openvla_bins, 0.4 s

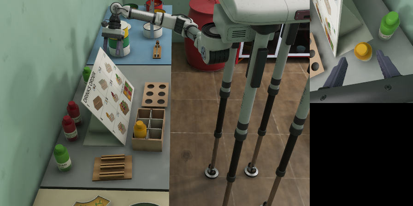R -234 -274 1679, -15 98 12, -95 -17 25, 60. Base. Camera 1065, -3 -76 -65

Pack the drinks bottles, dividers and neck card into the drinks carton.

127 133 133 128 128 128 139 128 128 128
